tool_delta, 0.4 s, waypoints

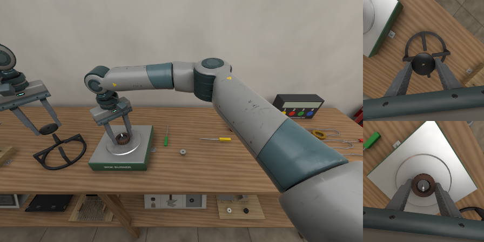R -249 463 436, 1 100 0, -73 1 -68, 57. L -509 386 416, 0 100 0, -71 0 -70, 58. Base. Head -15 40. Camera 546, 0 65 76, 100 0 0

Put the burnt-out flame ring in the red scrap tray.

R504494469500500503490 L500500499500500500490 B500500500 E500500
